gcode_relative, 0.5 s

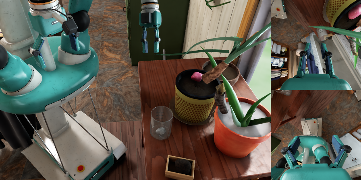R 417 -117 374, 0 0 -100, 0 -100 0, 96. L 465 226 259, 36 -40 -84, 92 30 26, 33. Camera 910 -362 711, -50 55 -67, 75 66 -2

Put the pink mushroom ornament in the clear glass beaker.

T2 G91 G1 X20.2 Y81.1 Z-6.3 A-14.0 B-3.2 C13.9 S33.0
